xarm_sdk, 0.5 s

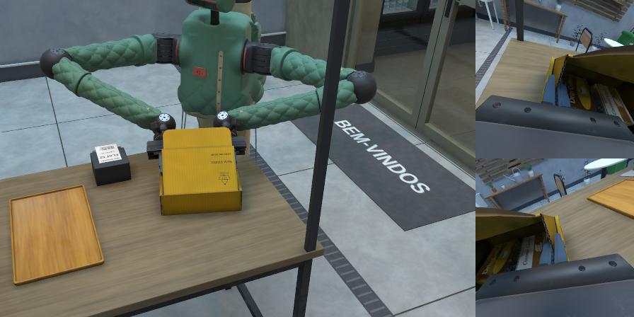R 868 47 97, 90 32 -30, 32 -95 -6, 2. L 789 260 97, 89 36 -29, 39 -92 6, 2. Base. Camera 2167 573 1036, -82 -18 -54, -22 97 2
right.set_servo_cartesian([868.4, 46.6, 96.8, -168.6, -72.4, 7.6])
right.set_gripper_position(18)
left.set_servo_cartesian([789.1, 260.0, 96.8, 168.2, -72.6, 34.1])
left.set_gripper_position(18)
base.move(0.0, 0.0, 0.0)

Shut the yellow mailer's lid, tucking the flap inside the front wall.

right.set_servo_cartesian([848.2, 39.3, 102.8, -168.2, -72.3, 7.3])
right.set_gripper_position(173)
left.set_servo_cartesian([790.3, 260.2, 96.3, 169.2, -72.5, 33.5])
left.set_gripper_position(0)
